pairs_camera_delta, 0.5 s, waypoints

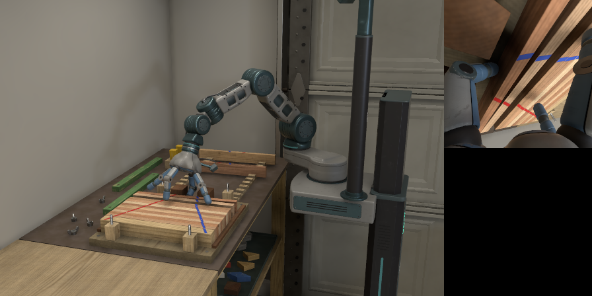R -152 169 1634, -26 95 -16, -48 -27 -83, 95, tips 0 -57 157, 124 0 138, 0 57 158, -124 0 138. Base. Camera 679, -1 -96 -27

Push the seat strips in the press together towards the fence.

position x=-11 y=+9 z=-28 grip=-1 thumb thumb_x=+0 thumb_y=+1 thumb_z=+0 index index_x=-1 index_y=+0 index_z=+0 middle middle_x=+0 middle_y=+0 middle_z=+0 ring ring_x=+1 ring_y=+0 ring_z=+0 | base forward=+0 left=+0 turn_left=+0.0
